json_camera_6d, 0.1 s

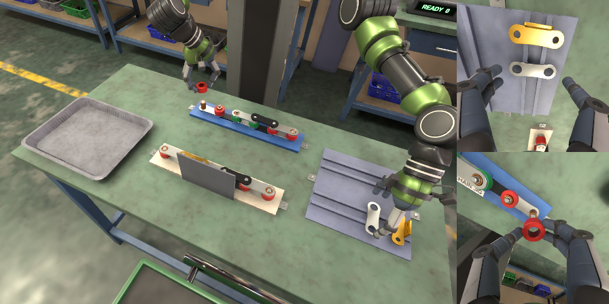R -86 -216 790, -2 62 78, -97 19 -17, 28, tips 0 -23 145, 12 22 147, -12 22 146. L 364 142 588, -1 61 79, -41 72 -56, 98, tips 0 58 146, 12 -57 147, -12 -57 147. Base. Camera 1439, 2 -62 -78
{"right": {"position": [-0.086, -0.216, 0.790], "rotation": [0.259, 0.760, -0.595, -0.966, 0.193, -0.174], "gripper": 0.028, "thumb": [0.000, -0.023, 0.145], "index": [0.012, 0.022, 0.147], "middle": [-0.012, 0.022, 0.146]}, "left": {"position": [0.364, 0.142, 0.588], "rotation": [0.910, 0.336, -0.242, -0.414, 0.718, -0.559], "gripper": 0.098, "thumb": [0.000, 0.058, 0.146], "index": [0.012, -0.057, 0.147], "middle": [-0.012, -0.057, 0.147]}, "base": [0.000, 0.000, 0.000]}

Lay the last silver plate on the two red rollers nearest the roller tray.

{"right": {"position": [-0.085, -0.206, 0.800], "rotation": [0.259, 0.760, -0.596, -0.966, 0.193, -0.175], "gripper": 0.013, "thumb": [0.000, -0.015, 0.142], "index": [0.012, 0.015, 0.145], "middle": [-0.012, 0.015, 0.145]}, "left": {"position": [0.364, 0.150, 0.595], "rotation": [0.910, 0.336, -0.242, -0.414, 0.718, -0.560], "gripper": 0.098, "thumb": [0.000, 0.058, 0.146], "index": [0.012, -0.057, 0.147], "middle": [-0.012, -0.057, 0.147]}, "base": [0.000, 0.000, 0.000]}
